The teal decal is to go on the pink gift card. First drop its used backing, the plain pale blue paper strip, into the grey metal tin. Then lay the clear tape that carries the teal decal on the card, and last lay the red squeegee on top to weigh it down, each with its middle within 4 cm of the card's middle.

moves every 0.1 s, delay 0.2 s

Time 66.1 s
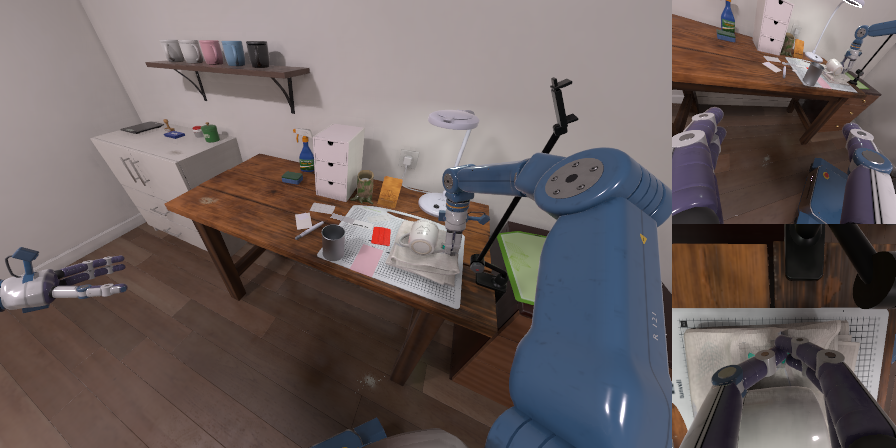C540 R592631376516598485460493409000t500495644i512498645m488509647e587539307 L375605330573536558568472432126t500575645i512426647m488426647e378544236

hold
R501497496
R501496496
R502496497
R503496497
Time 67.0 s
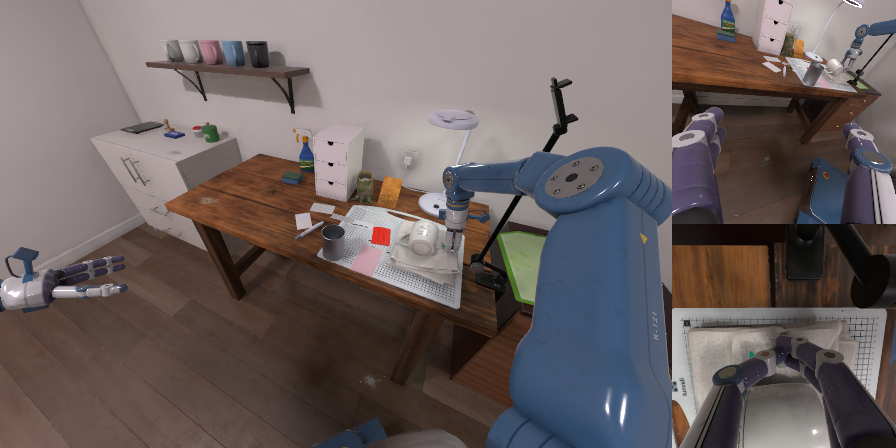C540 R592630377516598485460493409000t500495644i512499646m488506646e586539307 L375605330573536558568472432126t500575645i512426647m488426647e378544236

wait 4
R502497496
R501496496t500498500i500502500m500501499
R499496496501500501500t500493501i500510501m500506500
R497496497t500489502i500512500m500509501
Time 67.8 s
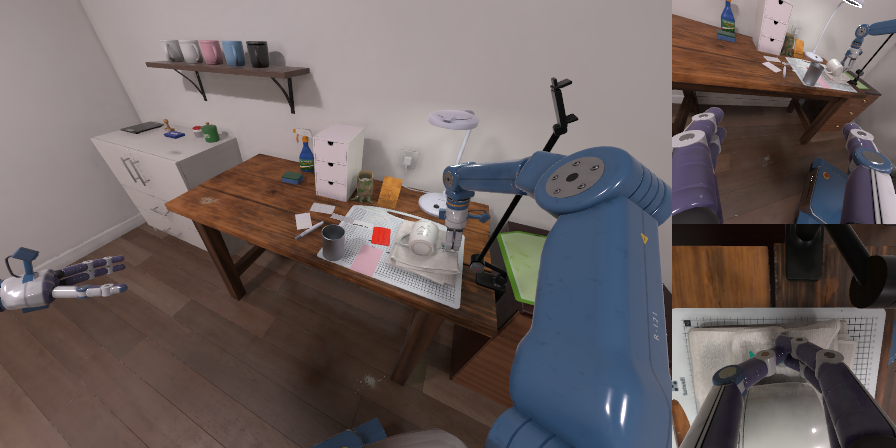C540 R592629377516598485460493409000t500495644i512498646m488506646e586539307 L375605330573536558568472432126t500575645i512426647m488426647e378544236

R497497497t500489502i500513501m500509501
R496498497i500512501
Ri500508501
Rm500501500
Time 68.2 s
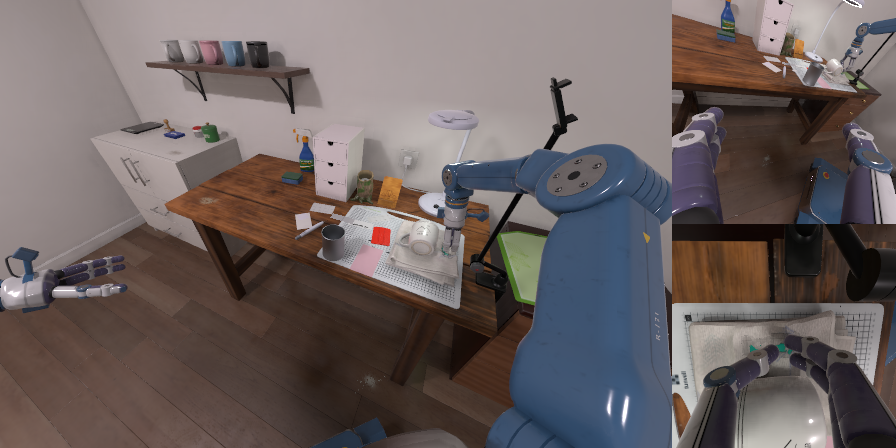C540 R590628377515598486461493408010t500485645i512510646m488514646e586538307 L375605330573536558568472432126t500575645i512426647m488426647e378544236

hold
hold
R502502494498502498500t500498500i500502500m500502500
R502505492497503496500
R502509492497503495500t500498500
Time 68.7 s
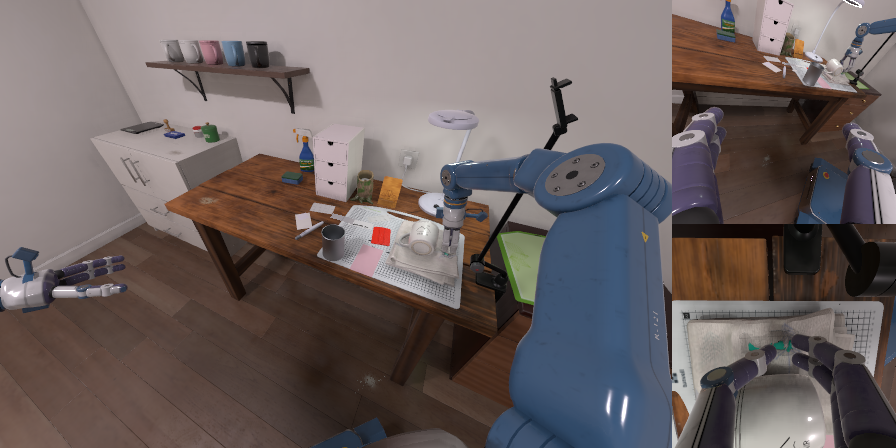C540 R590628377515598486461493408016t500483645i512516647m488516646e585538307 L375605330573536558568472432126t500575645i512426647m488426647e378544236

R503511492497503496500
R503511494
R502509495499501499500
R502505496
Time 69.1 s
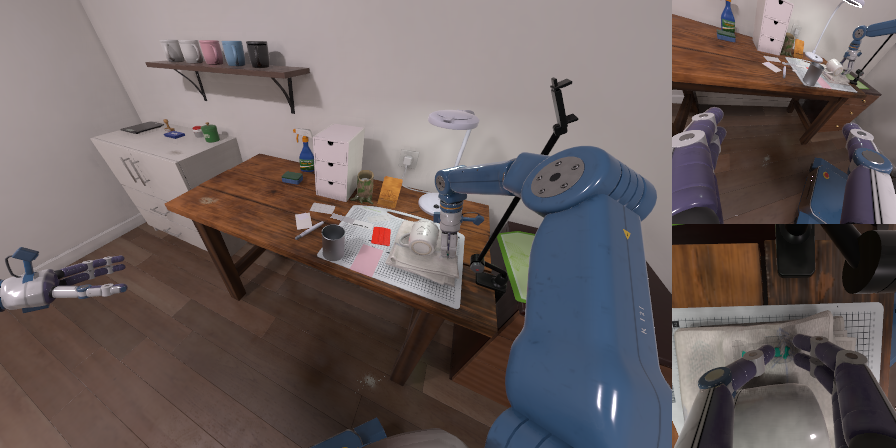C540 R590632375520596481457491410019t500481645i512518647m488518647e583540309 L375606330573536558568472432126t500575645i512426647m488426647e378544236

hold
hold
hold
R502499496
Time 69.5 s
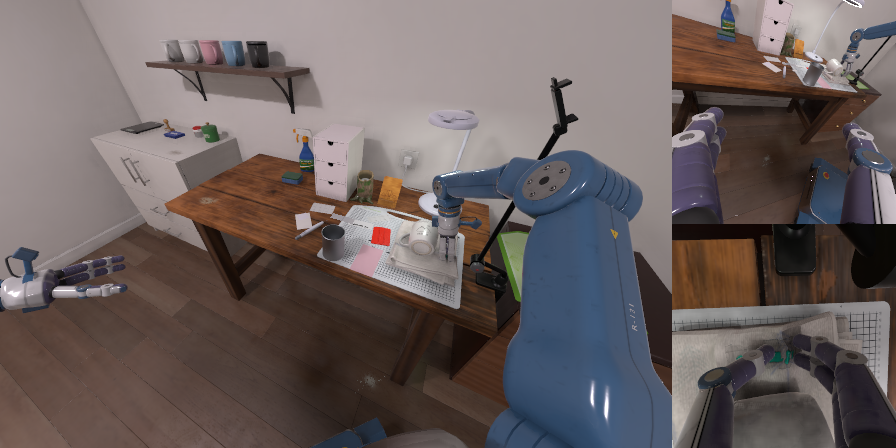C540 R590635375521596480456491411020t500481645i512518647m488518647e582541311 L375605330573536558568472432126t500575645i512426647m488426647e378544236

Rt500505500i500495500m500495500
hold
Rt500505500i500495500m500495500
Rt500505500i500494500m500495500
Rt500505500i500494500m500495500
Rt500505500i500494500m500495500
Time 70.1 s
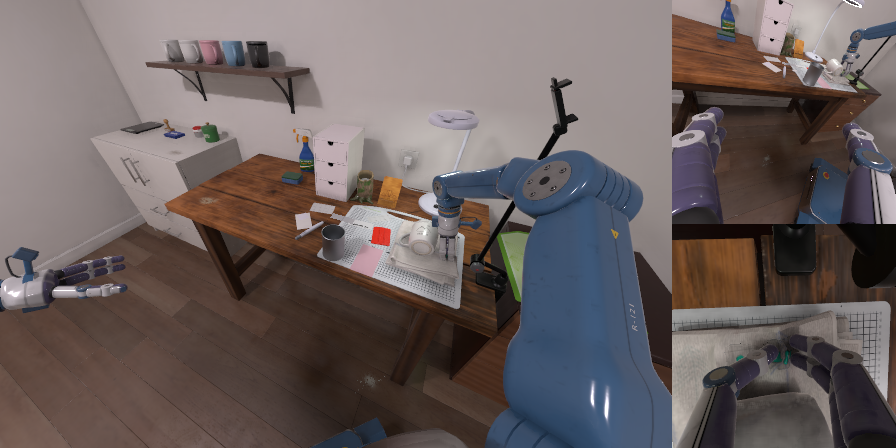C540 R590636375521596480456491411011t500486646i512514647m488514647e582541311 L375605330573536558568472432126t500575645i512426647m488426647e378544236

Rt500505500i500494500m500494500
Rt500506500i500494500m500494500
Rt500506499i500493499m500494499
Rt500503499i500492499m500493499
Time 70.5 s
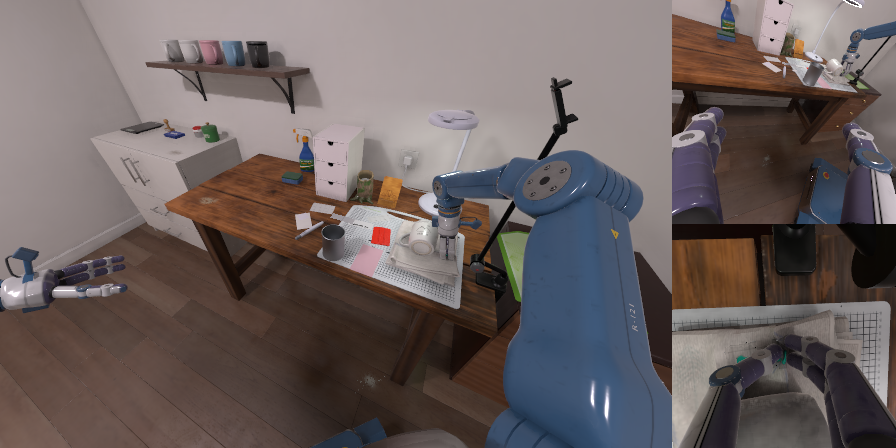C540 R590636375521596480456491411002t500490646i512509648m488509647e582541311 L375605330573536558568472432126t500575645i512426647m488426647e378544236

Ri500492498m500492499
Rt500509496i500492496m500494497
Rt500516493i500489494m500491495
Rt500520491i500486493m500488493
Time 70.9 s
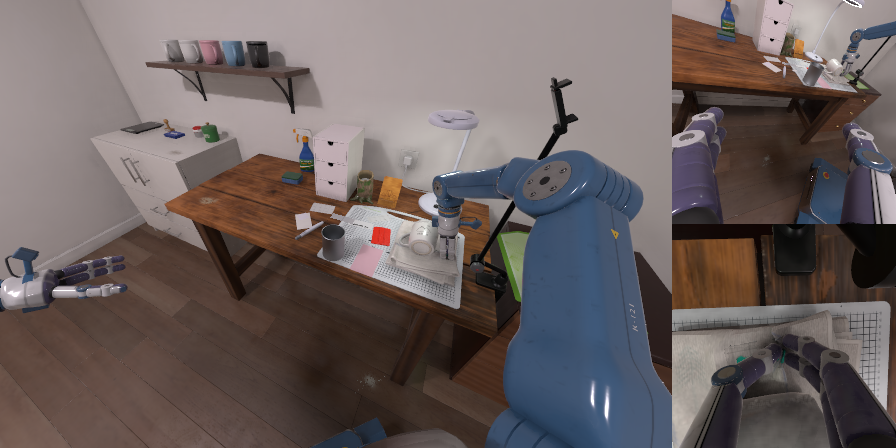C540 R590635375521596480456491411001t500489647i512506649m488507648e582541311 L375605330573536558568472432126t500575645i512426647m488426647e378544236

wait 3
Rt500515494i500488495m500490496
Rt500513495i500490496m500491497
R503498496t500511495i500491496m500492497
R505497495t500510496m500493497
R506497494i500492496m500494497
R506497494t500509497i500492497
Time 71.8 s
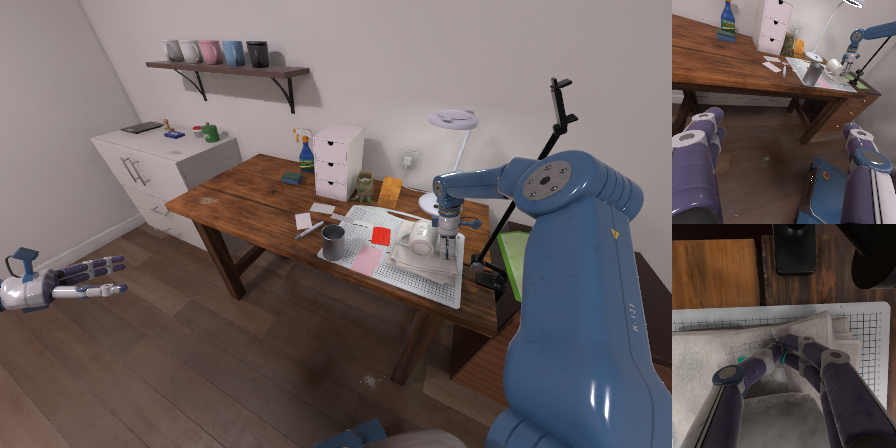C540 R590635375521596480456491411000t500490647i512507648m488507648e582541310 L375605330573536558568472432126t500575645i512426647m488426647e378544236

R506497494i500493497m500494498
R506497494500500499500t500508497
R506497494m500494498
R506497494
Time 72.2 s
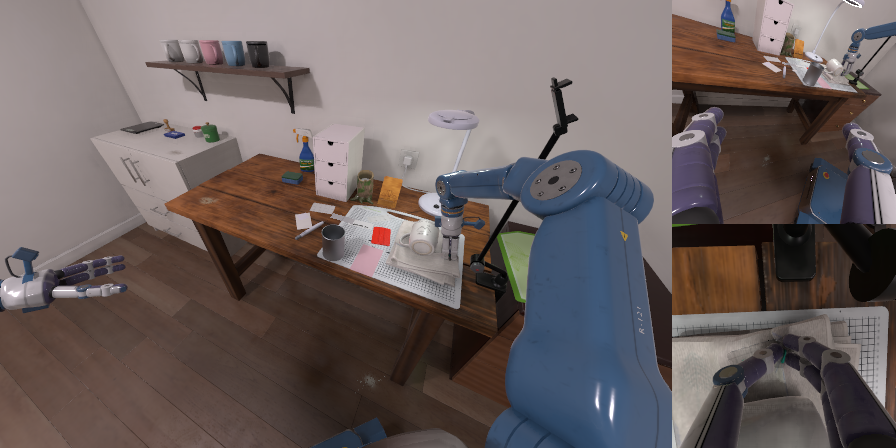C540 R592635374521596480456491410000t500490647i512507649m488508648e584541309 L375606330573536558568472432126t500575645i512426647m488426647e378544236

hold
Rt500507497i500493497m500495498
hold
hold
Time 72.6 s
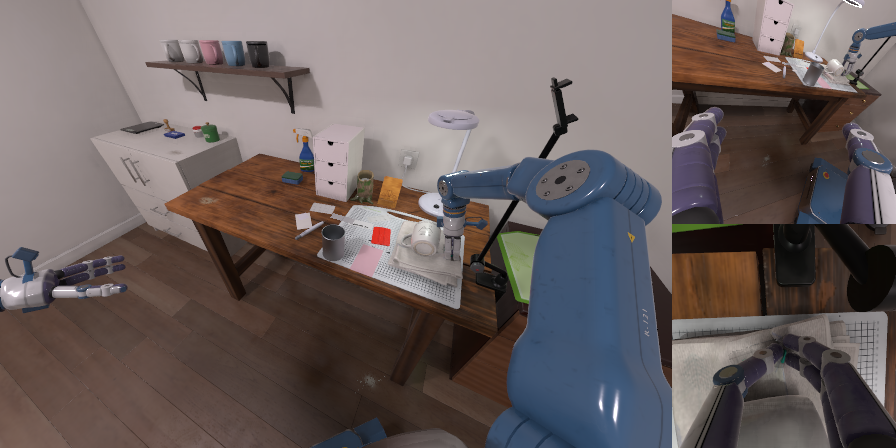C540 R593634374521596481457491410000t500490647i512507648m488508648e585541309 L375606330573536558568472432126t500575645i512426647m488426647e378544236

hold
hold
Ri500494497
hold
Rt500506498i500494498
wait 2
R502498497t500505498i500495498m500497499
R501498497t500501498i500500498m500501499
R500497497t500496498i500506498m500505499
R499496497t500495498i500507498m500507498
R499495498t500494499i500508499m500507499
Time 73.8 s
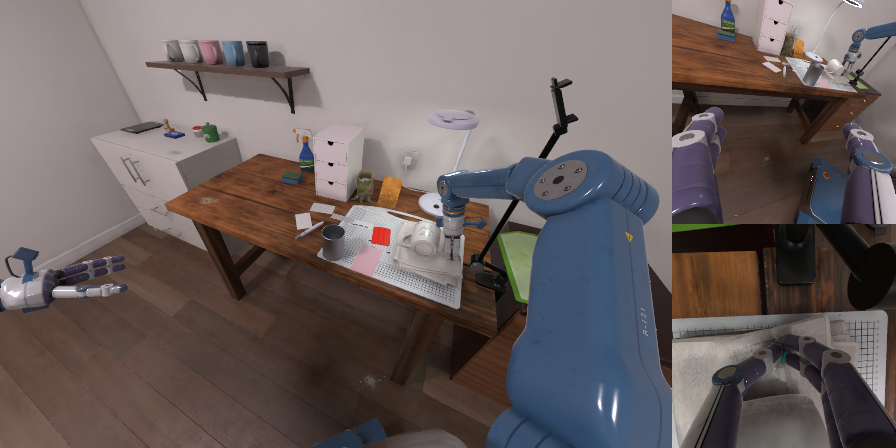C540 R593634374521596481457491410001t500490647i512507648m488508648e585541309 L375605330573536558568472432126t500575645i512426647m488426647e378544236

R498494498t500497500i500504500m500504500
R498495498
R499496497
R500497497m500499500
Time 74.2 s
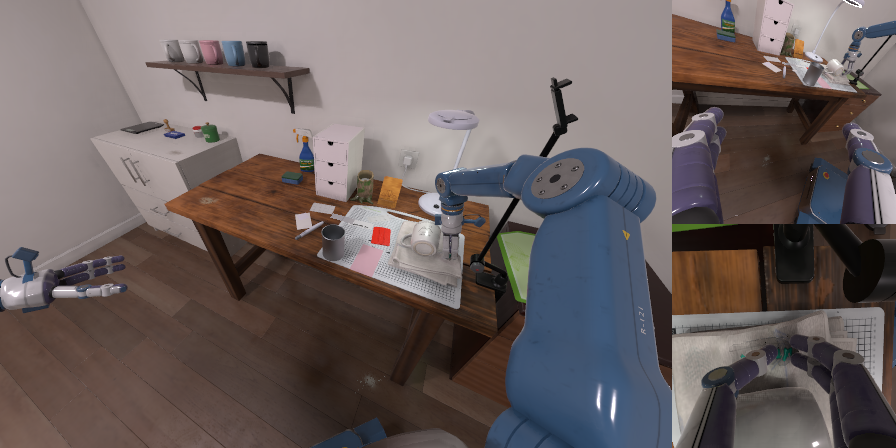C540 R591633375521596481457491410013t500484645i512515646m488515646e584540309 L375605330573536558568472432126t500575645i512426647m488426647e378544236

hold
hold
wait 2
R502501496
R501502497t500505500i500495500m500495500
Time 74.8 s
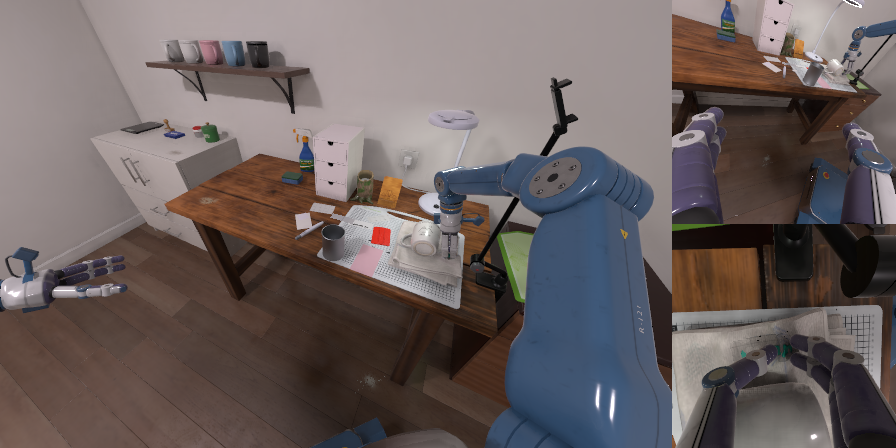C540 R591632375521596481457491410013t500484646i512515647m488514647e583540309 L375605330573536558568472432126t500575645i512426647m488426647e378544236

R501502497
Rt500505500i500495500m500495500
Rt500505500i500495500m500495500
Rt500505500i500495500m500495500
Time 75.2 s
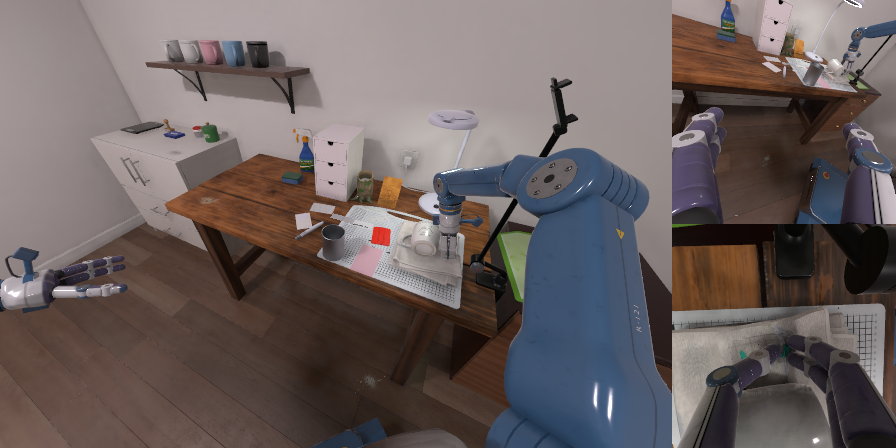C540 R590633375521596480457491410005t500488646i512511647m488511647e582540310 L375605330573536558568472432126t500575645i512426647m488426647e378544236

Rt500506500i500495500m500495500
R502498496t500506500i500494500m500494500
Rt500507499i500493499m500493499
Rt500504498i500497498m500496498
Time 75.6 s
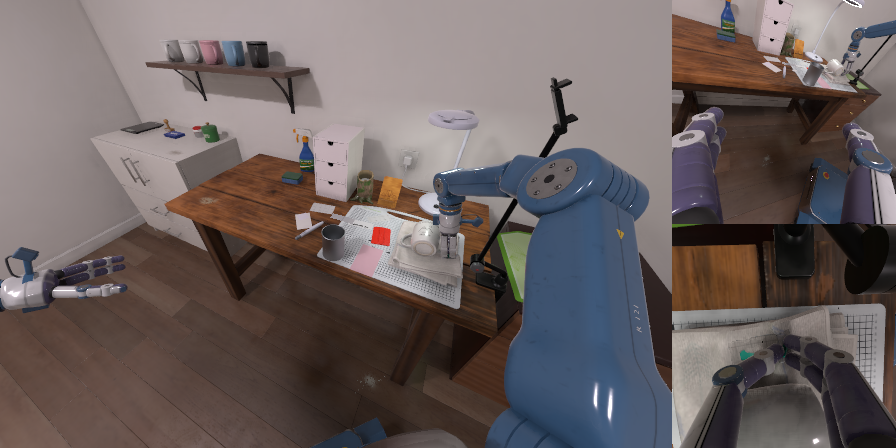C540 R590633375521596481457491410000t500492647i512508648m488508648e582540310 L375605330573536558568472432126t500575645i512426647m488426647e378544236

Rt500513494i500490496m500489495
Rt500521489i500485493m500483492
Rt500526486i500481491m500479490
Rt500524486
hold
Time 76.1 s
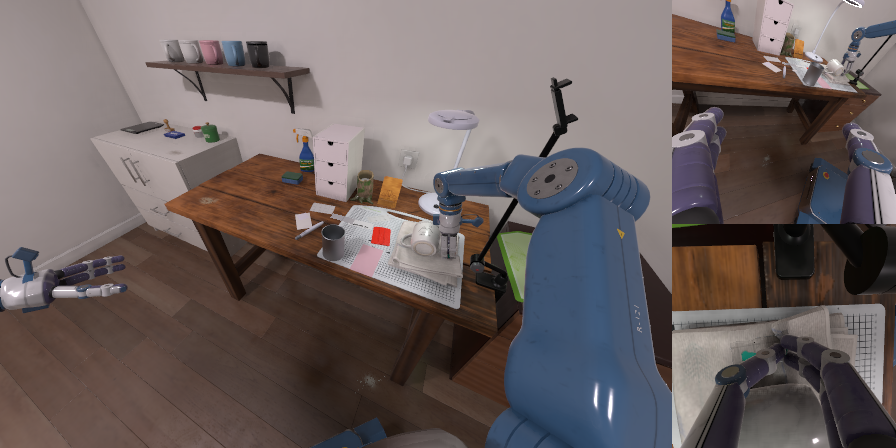C540 R590633375521596481457491410000t500494646i512503646m488507648e582540310 L375605330573536558568472432126t500575645i512426647m488426647e378544236

hold
hold
Rt500519488
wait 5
R502497496
R502494496
R501492497
R500491497
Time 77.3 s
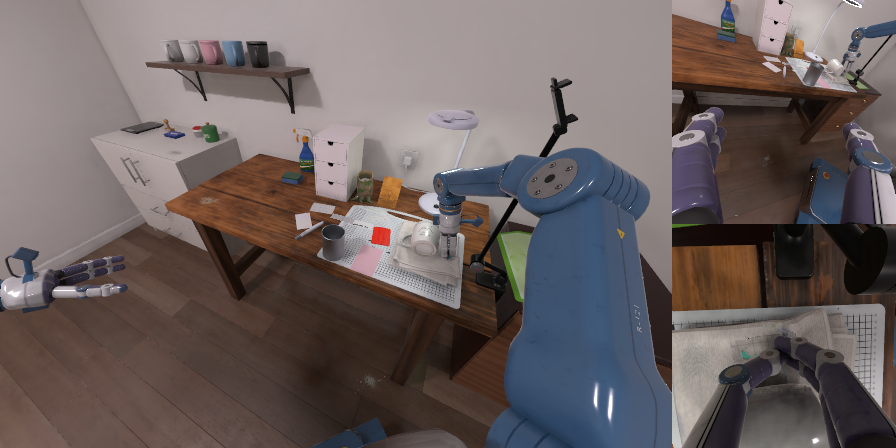C540 R590633375521596481457491410000t500499645i512497644m488507648e582540310 L375605330573536558568472432126t500575645i512426647m488426647e378544236

R500490497
R501490497
hold
hold
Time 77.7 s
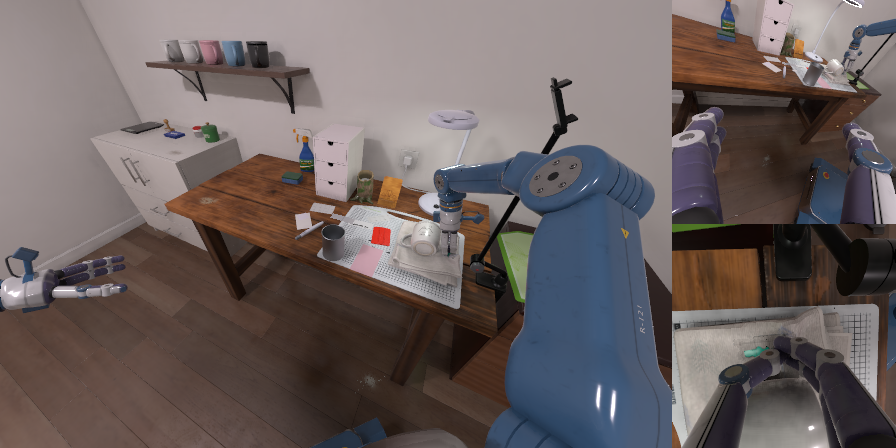C540 R590630375521596481457491410000t500499645i512497644m488507648e582539309 L375605330573536558568472432126t500575645i512426647m488426647e378544236

R502498496
hold
hold
hold
R502496496
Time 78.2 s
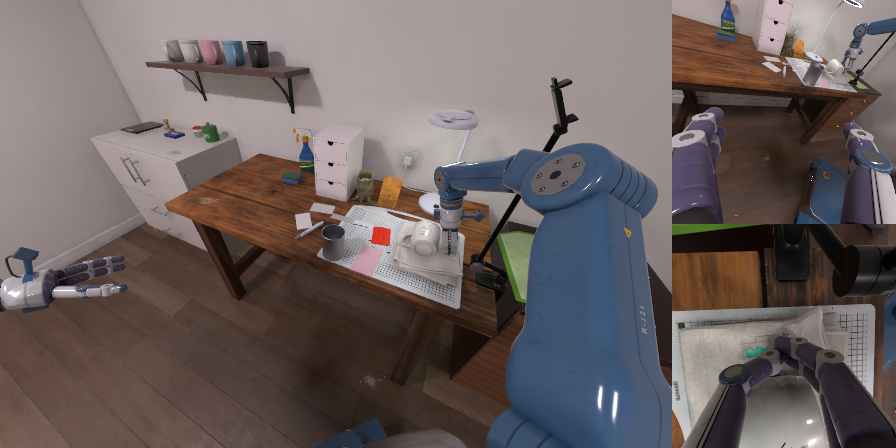C540 R590629375521596481457491410000t500499645i512497644m488507648e582538309 L375605330573536558568472432126t500575645i512426647m488426647e378544236

R502494497
R501492497
R501491497
R501490497
R501491497
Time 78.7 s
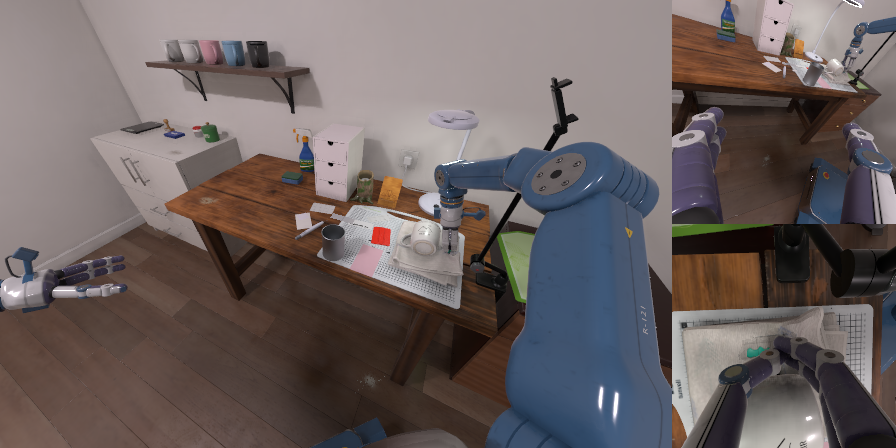C540 R589627375521596481457491410000t500499645i512497644m488507648e582538308 L375605330573536558568472432126t500575645i512426647m488426647e378544236

R501493497
R501495497m500479489
hold
R502497496
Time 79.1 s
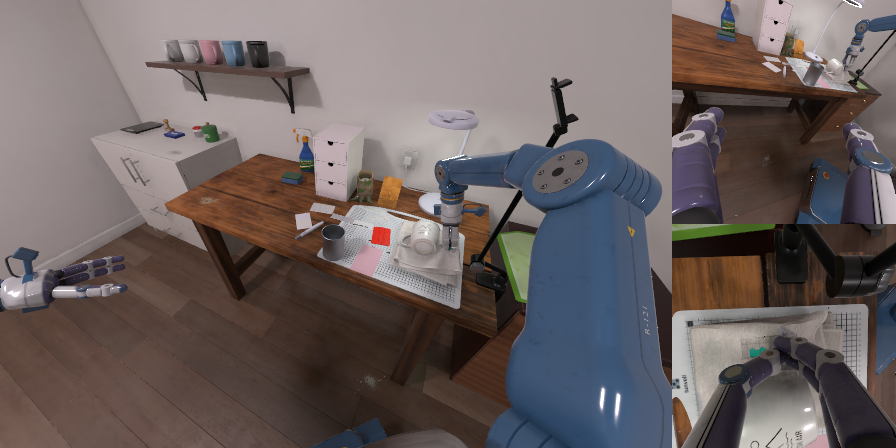C540 R589624376521596481457491410000t500499645i512497644m488507648e581537308 L375605330573536558568472432126t500575645i512426647m488426647e378544236

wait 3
Rt500516490i500492495m500481490
Rt500514492i500493497m500482492
Rt500513493i500494497m500484492
Rt500512494i500495498m500484493
Rm500485493
Rt500511494i500496497
Rm500486493
Ri500496498
Rt500510495i500496499m500487494
Rt500508496i500497499
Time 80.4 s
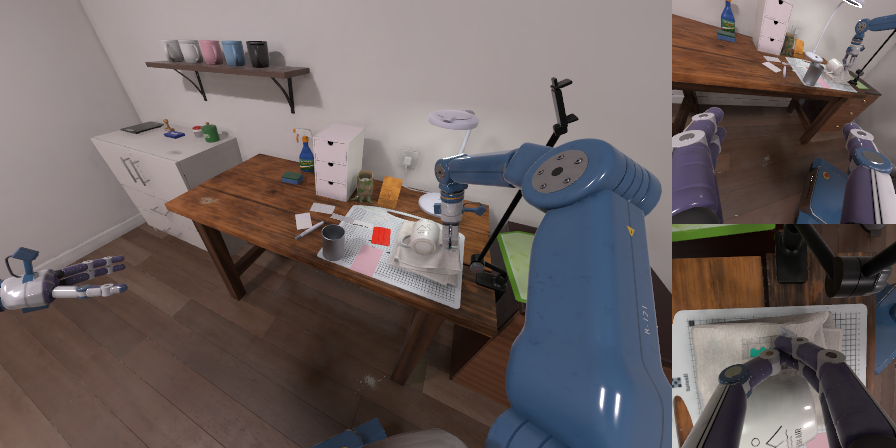C540 R589624376521596481457491410000t500498645i512498645m488507649e581537308 L375605330573536558568472432126t500575645i512426647m488426647e378544236

Ri500498499m500488495
Rt500507497m500489495
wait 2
Rt500511494i500495497m500485493
R502498496500500500500t500518490i500490495m500480490
R502498496499495501500t500519488i500488494m500479489
R502498496498490502500t500519488
R502498496497487503500
R503498495497486503500
R503498495497486503500
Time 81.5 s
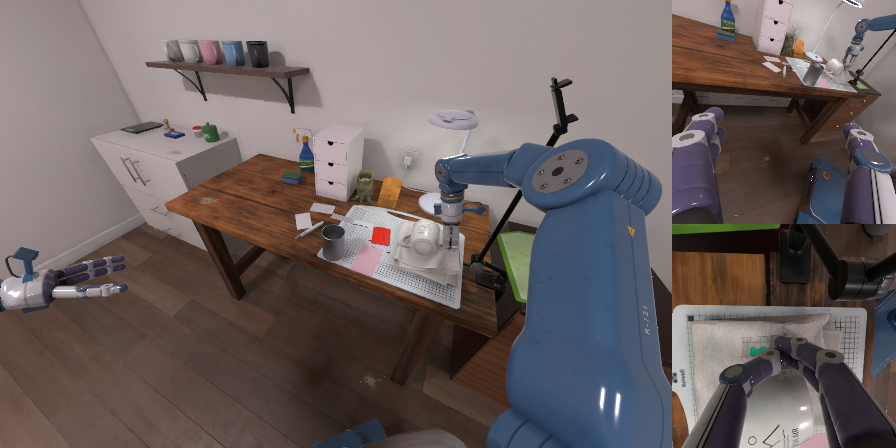C540 R589624376521596481463489408000t500499645i512497644m488507649e581537308 L375606330573536558568472432126t500575645i512426647m488426647e378544236

R502498496497486502500
R502498496497488502500m500479489
R502498496498491501500
R502498496499496501500
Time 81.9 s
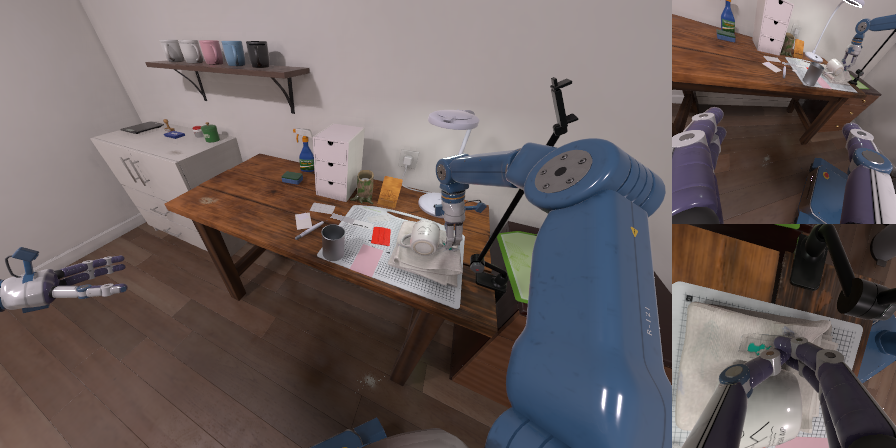C540 R589624376521596481484484403000t500499644i512497644m488507648e582537308 L375605330573536558568472432126t500575645i512426647m488426647e378544236

hold
hold
hold
hold
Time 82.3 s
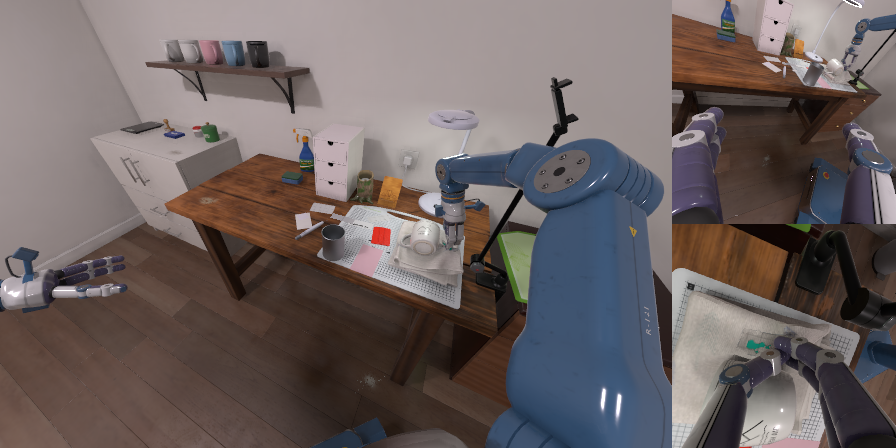C540 R589624376521596481492482402000t500499644i512497644m488507648e582537308 L375605330573536558568472432126t500575645i512426647m488426647e378544236

R502498496501503499500
R501496496501506498500
R501495496502510498500
R500494496503513497500
R500493496503515497500
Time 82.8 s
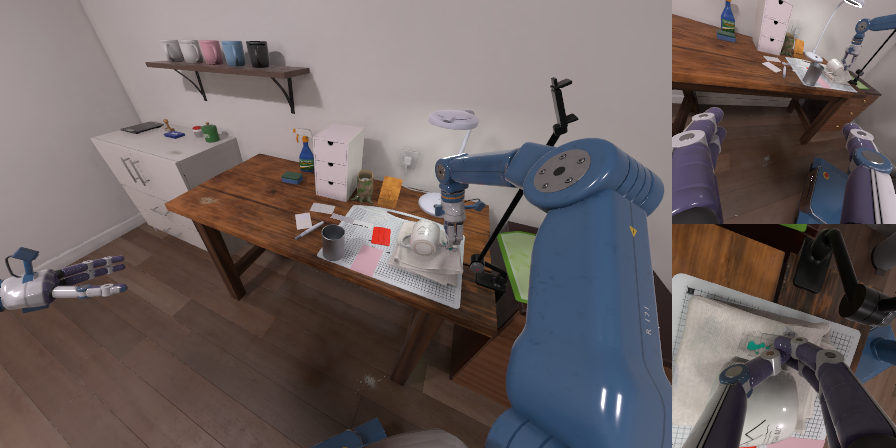C540 R589623376521596481487483402000t500499644i512497644m488507648e581537308 L375605330573536558568472432126t500575645i512426647m488426647e378544236

R500492496503517496500
R500492496503517496500
R499492497504517497500
R500493497503514497500
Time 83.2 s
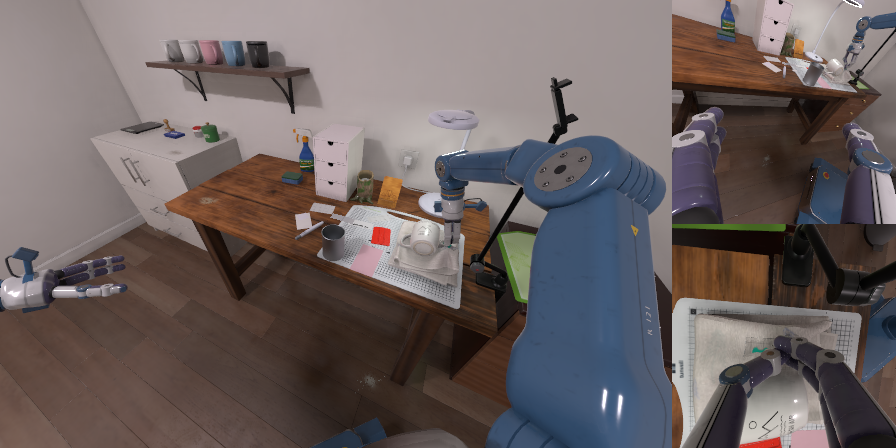C540 R588621376522596480464489407000t500500644i512497644m488506648e581536307 L375605330573536558568472432126t500575645i512426647m488426647e378544236

R500494496502512497500
R501496496502508498500
R501497496501505499500
hold
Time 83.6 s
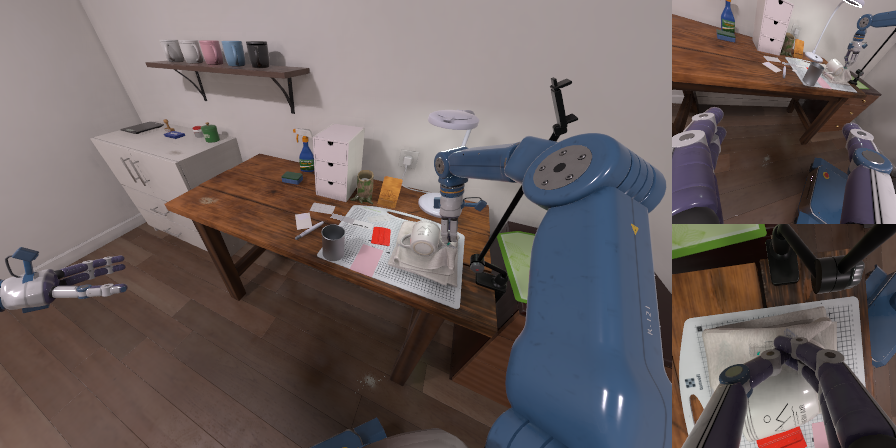C540 R587619376522596480447494415000t500500644i512497644m488506648e580535307 L375605330573536558568472432126t500575645i512426647m488426647e378544236

R502498496500501500500
hold
hold
hold
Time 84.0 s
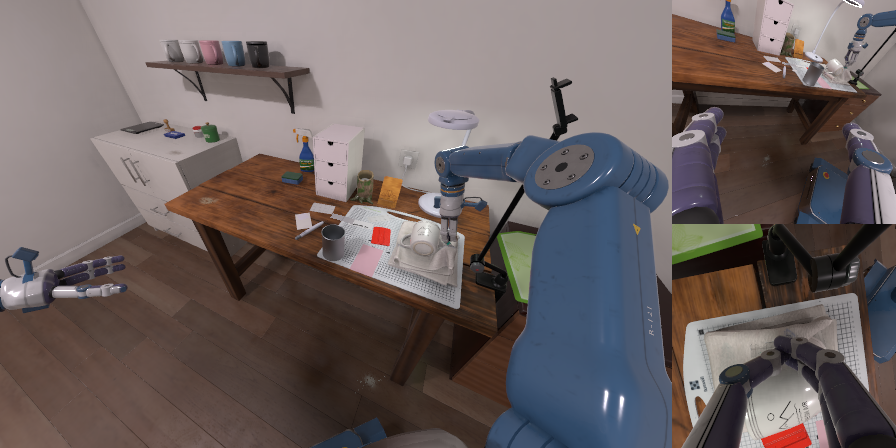C540 R587619376521596480445495417000t500500644i512497644m488506648e580535307 L375605330573536558568472432126t500575645i512426647m488426647e378544236

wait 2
R501496496
R501494496
R501491496
R501489496
R501488497
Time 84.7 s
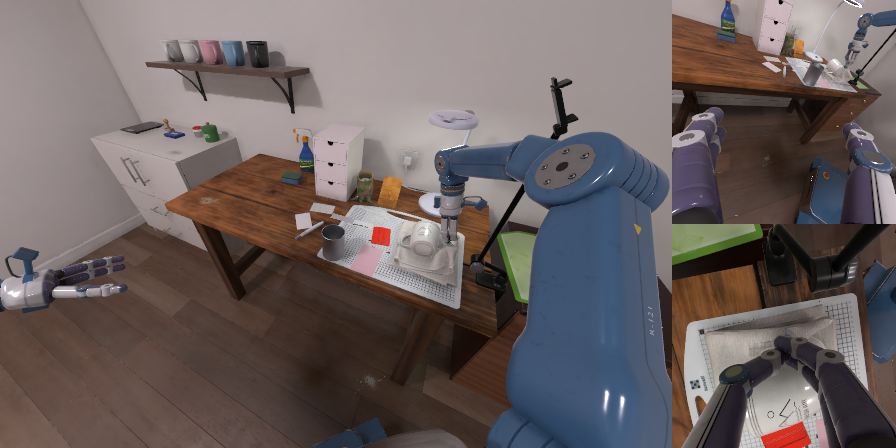C540 R587618376521596480445495417000t500500644i512497644m488506648e580534307 L375605330573536558568472432126t500575645i512426647m488426647e378544236

R501488496
R501488496
R501490496
R501493496
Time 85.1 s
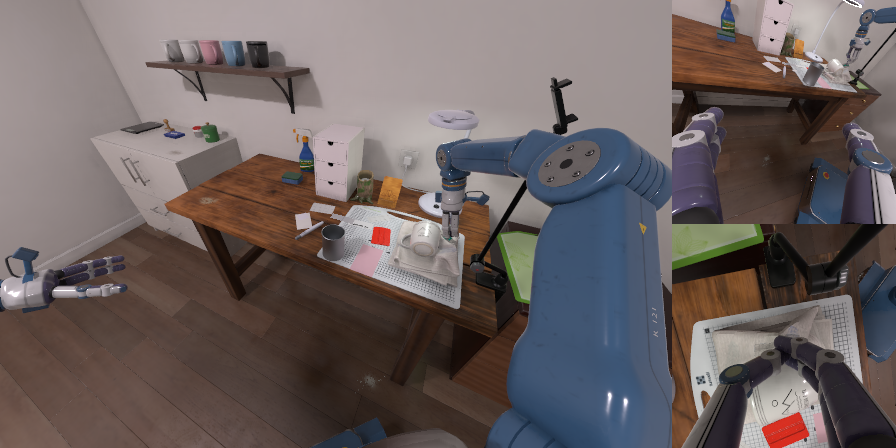C540 R587614376521596481445495417000t500500644i512497644m488506648e580533306 L375605330573536558568472432126t500575645i512426647m488426647e378544236

R501496496
hold
hold
hold
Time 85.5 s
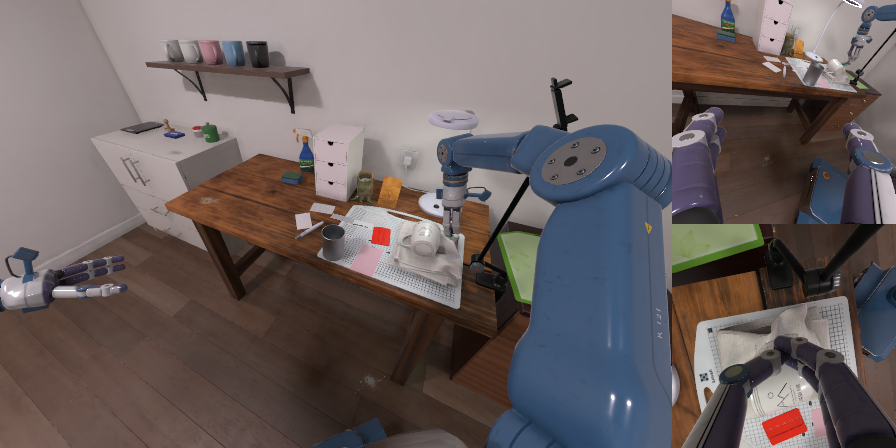C540 R587611376521596481445495417000t500500644i512497644m488506648e580532305 L375605330573536558568472432126t500575645i512426647m488426647e378544236

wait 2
R501495497
R501492497
R501489497
R500487497
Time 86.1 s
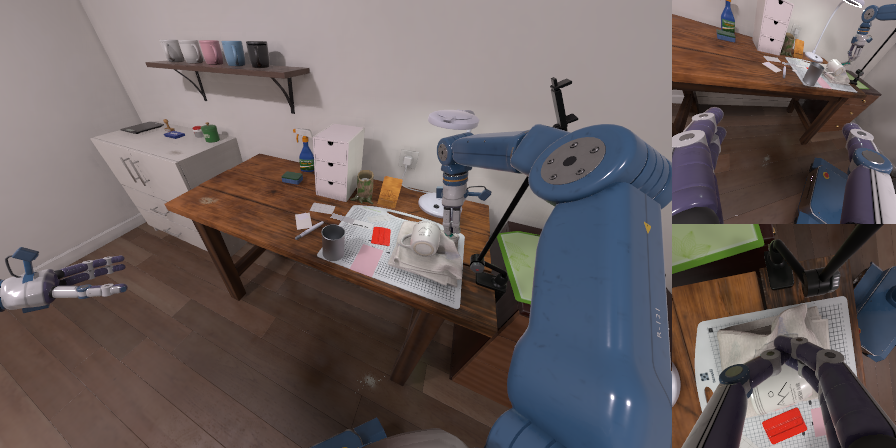C540 R587610376521596480445495417000t500500644i512497644m488506648e579532305 L375605330573536558568472432126t500575645i512426647m488426647e378544236

R500485498
R500485498
R500486498
R500489497
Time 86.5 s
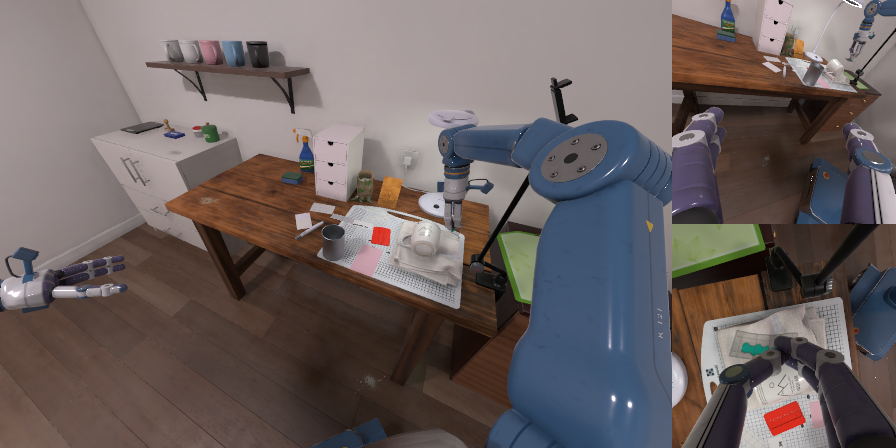C540 R586605377521596480445495417000t500500644i512497644m488506648e579531305 L375605330573536558568472432126t500575645i512426647m488426647e378544236

R501492497
R501495497
hold
R502498496
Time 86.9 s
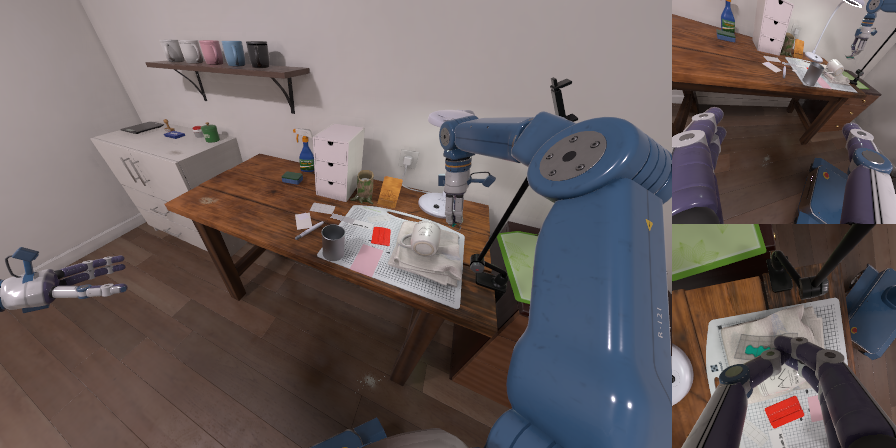C540 R586601377521596480445495417000t500500644i512497644m488506648e577530305 L375605330573536558568472432126t500575645i512426647m488426647e378544236

hold
R502499496
hold
hold
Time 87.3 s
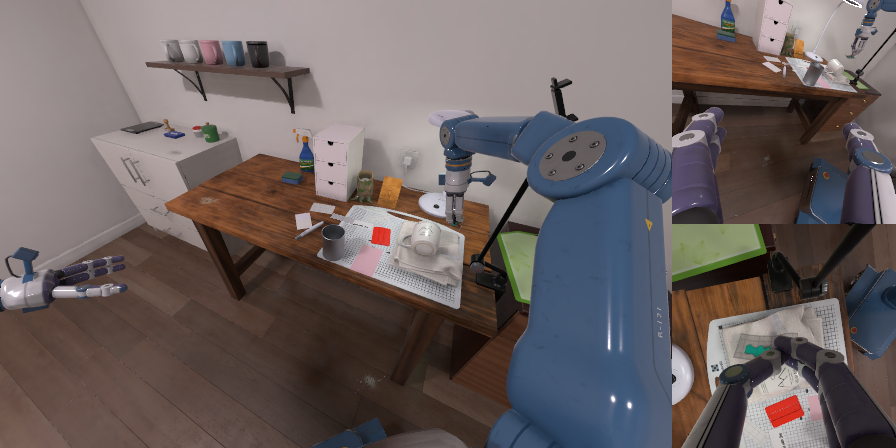C540 R586601377521596480445495417000t500500644i512497644m488506648e577530305 L375605330573536558568472432126t500575645i512426647m488426647e378544236

hold
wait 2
R492500495
R481500495501500499500
R470500495503500498500
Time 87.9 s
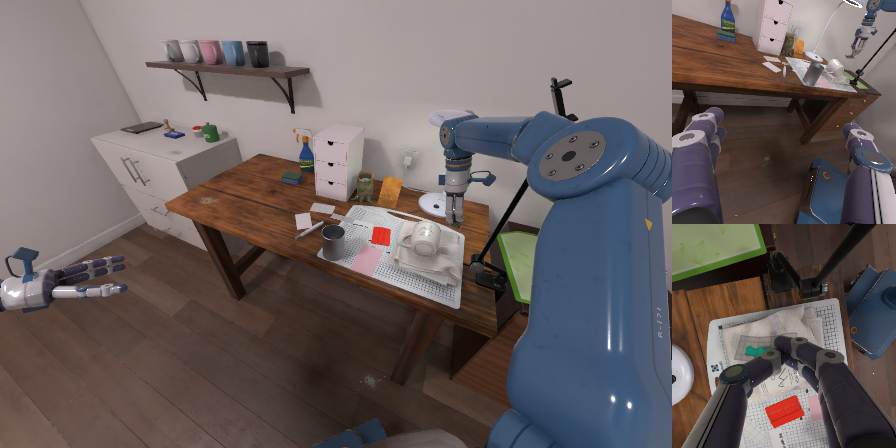C540 R586601377521596480445495417000t500500644i512497644m488506648e577530305 L375605330573536558568472432126t500575645i512426647m488426647e378544236

R461500494505499498500
R454502493507499498500
R451504493507499498500
R450507493507498498500
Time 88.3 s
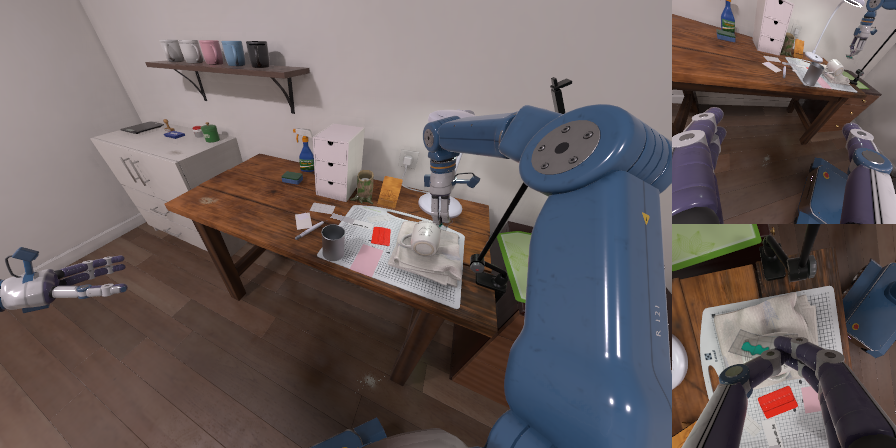C540 R574601377524596484446500416000t500500644i512497644m488506648e571525303 L375605330573536558568472432126t500575645i512426647m488426647e378544236

R450511492507498497500
R451516492508498497500
R452520492508499498500
R456524491507499498500
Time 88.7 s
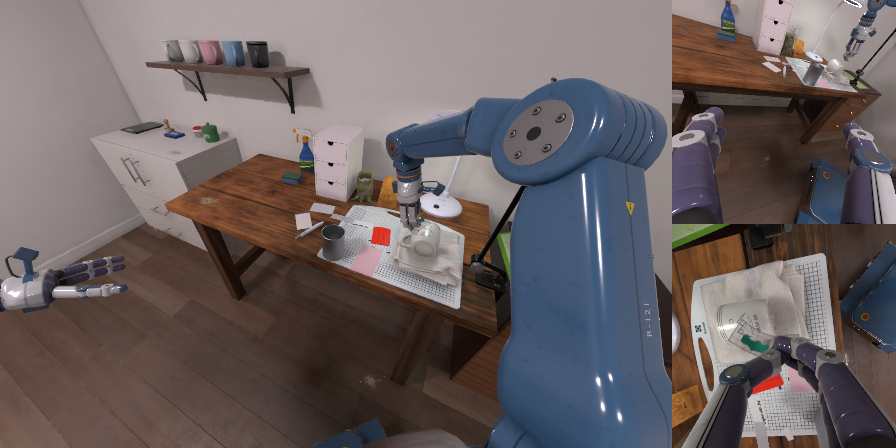C540 R553605375529596495448511415000t500500644i512497644m488506648e557519300 L375605330573536558568472432126t500575645i512426647m488426647e378544236

R460530491507498498500
R464535492505498499500
R468538494503499500500
R475540496
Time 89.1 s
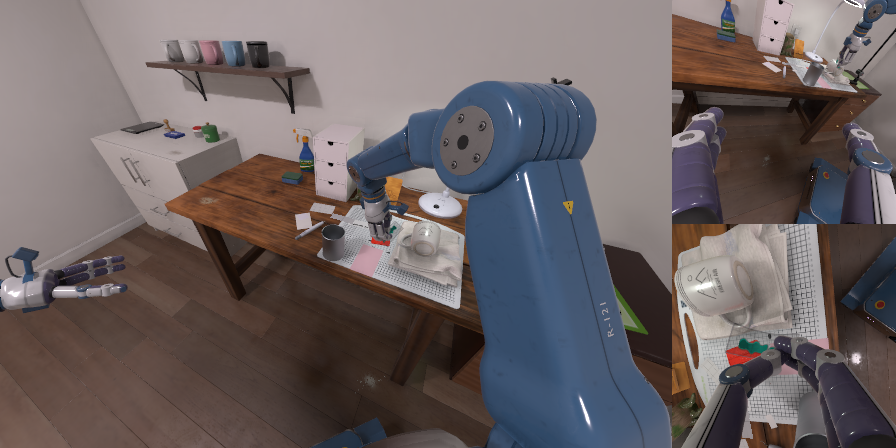C540 R534615372534594505451522416000t500500644i512497644m488506648e539519298 L375605330573536558568472432126t500575645i512426647m488426647e378544236

R484537498
R492529499
R497519499501500501500
R500510498
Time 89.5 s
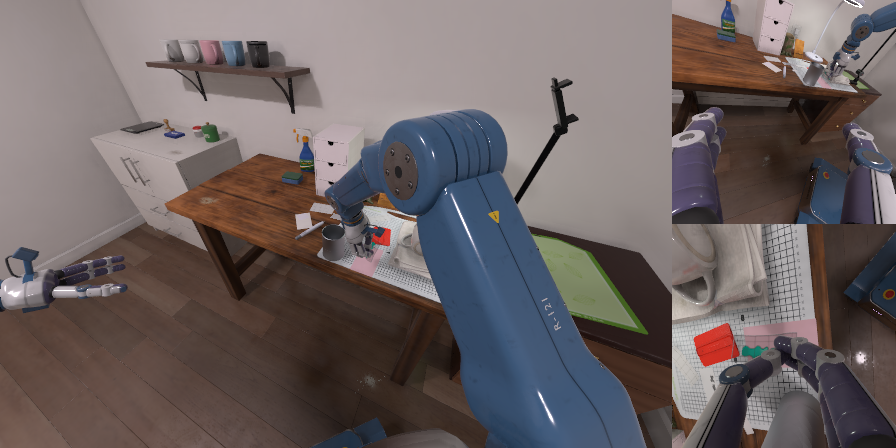C540 R523631371534594508452525416000t500500644i512497644m488506648e527526301 L376606330573536558568472432126t500575645i512426647m488426647e378544236

R500506498
hold
hold
R501499498
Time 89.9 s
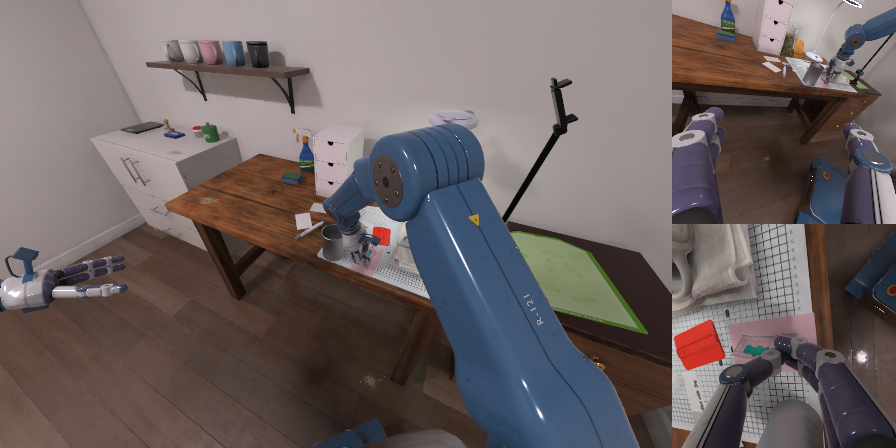C540 R522638371534594508452525416000t500500644i512497644m488506648e525529304 L375605330573536558568472432126t500575645i512426647m488426647e378544236

hold
hold
hold
hold
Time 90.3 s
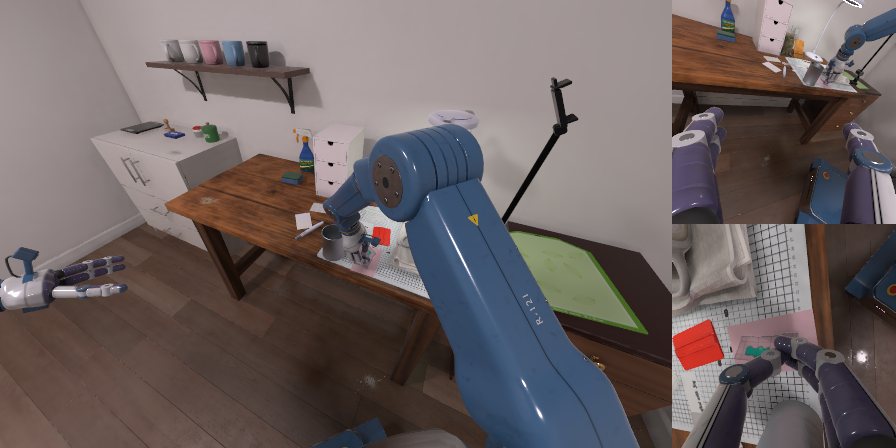C540 R522638371534594508452525416000t500500644i512497644m488506648e525530304 L375605330573536558568472432126t500575645i512426647m488426647e378544236

hold
hold
hold
hold
hold
